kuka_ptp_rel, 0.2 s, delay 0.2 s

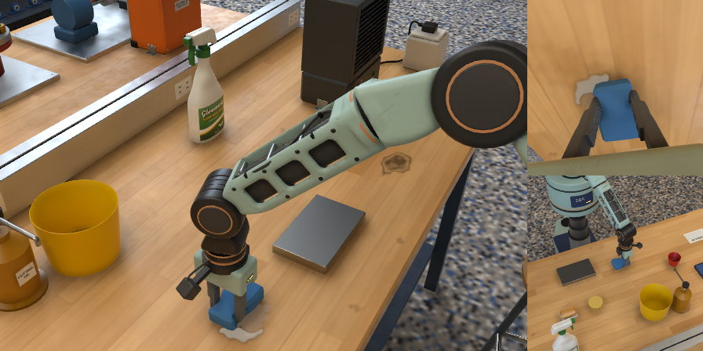R joints 8 65 20 71 -25 49 -72, 705 40 11, -1 0 -100, 100 0 -1, 37. Torso joints 262. Camera 344 539 740, 41 -69 -59, -85 -52 1

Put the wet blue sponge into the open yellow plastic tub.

PTP_REL {A1 -0.08, A2 -2.05, A3 -0.38, A4 4.82, A5 -0.27, A6 -2.71, A7 1.55}
GRIP(35.3)
